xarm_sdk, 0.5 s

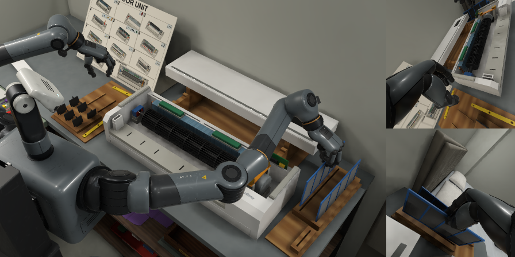R 603 -635 172, -3 -9 -100, -18 -98 9, 0, tips 17 38 123, 24 53 125, 6 54 124, -13 40 64. L 514 209 255, 3 0 -100, -66 75 -2, 35, tips 17 -21 124, 26 -73 125, 6 -73 124, -13 -41 66. Base. Camera -378 -718 1165, 62 37 -69, 51 -86 0
right.set_servo_cartesian([603.0, -635.3, 172.3, 174.8, 0.7, -10.6])
right.set_gripper_position(0)
right.move_thumb(16.6, 38.4, 123.3)
right.move_index(24.0, 53.5, 125.2)
right.move_middle(5.6, 53.8, 123.9)
right.move_ring(-13.2, 40.4, 64.0)
left.set_servo_cartesian([514.3, 209.5, 255.5, -178.7, 1.4, -138.6])
left.set_gripper_position(313)
left.move_thumb(16.7, -20.7, 124.1)
left.move_index(25.9, -72.6, 124.8)
left.move_middle(5.6, -72.6, 124.4)
left.move_ring(-13.1, -40.5, 66.5)
base.move(0.0, 0.0, 0.0)

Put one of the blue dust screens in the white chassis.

right.set_servo_cartesian([603.4, -635.8, 174.8, 174.8, 0.8, -10.7])
right.move_thumb(19.0, 56.8, 116.1)
right.move_index(23.1, 42.4, 120.8)
right.move_middle(5.6, 46.5, 120.6)
right.move_ring(-13.2, 40.5, 58.1)
left.set_servo_cartesian([514.6, 209.3, 255.4, -178.7, 1.4, -138.6])
left.set_gripper_position(315)
left.move_thumb(17.2, -20.7, 123.6)
left.move_index(26.3, -72.8, 124.9)
left.move_middle(5.6, -73.4, 124.2)
left.move_ring(-13.2, -40.5, 66.6)
